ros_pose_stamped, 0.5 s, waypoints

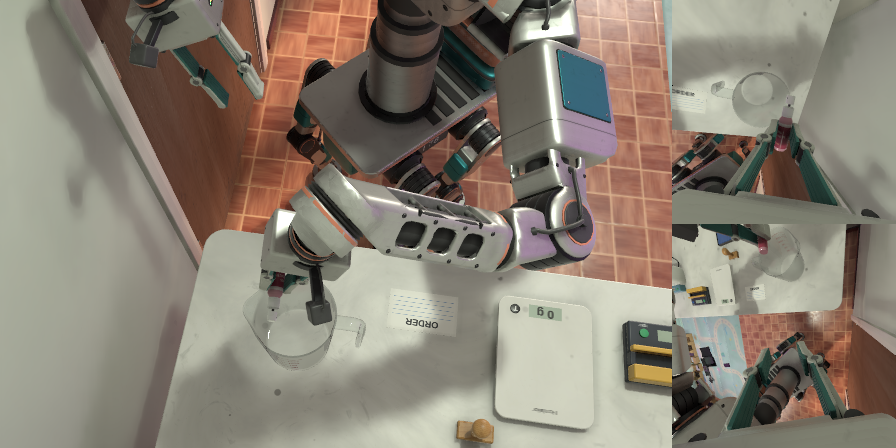R 522 151 399, -24 31 -92, 75 -54 -38, 45. L 622 384 287, 22 -21 -95, 72 -62 30, 20. Camera 742 663 1146, -25 -32 -91, -80 60 1
right_pose: {position: {x: 0.5218, y: 0.1512, z: 0.3987}, orientation: {x: -0.878, y: -0.435, z: 0.040, w: 0.197}}
right_gripper: {position: 0.0450}
left_pose: {position: {x: 0.6218, y: 0.3836, z: 0.2866}, orientation: {x: 0.899, y: 0.410, z: 0.059, w: 0.141}}
left_gripper: {position: 0.0204}

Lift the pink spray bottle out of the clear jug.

right_pose: {position: {x: 0.5413, y: 0.1790, z: 0.4148}, orientation: {x: -0.934, y: -0.247, z: 0.044, w: 0.252}}
left_pose: {position: {x: 0.5890, y: 0.3216, z: 0.3244}, orientation: {x: 0.912, y: 0.281, z: 0.061, w: 0.293}}
left_gripper: {position: 0.0157}
